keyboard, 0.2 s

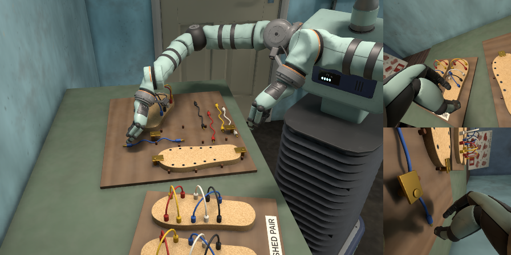R -198 583 816, -59 80 -11, 17 -2 -99, 12, tips 13 22 105, 13 57 105, 6 37 62. L 154 417 639, -11 98 18, 71 -4 70, 15, tips 12 -20 105, 13 -59 105, 6 -36 62. Base. Camera 632, 0 56 83, 100 0 0

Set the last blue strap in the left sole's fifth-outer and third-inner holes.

R> f2
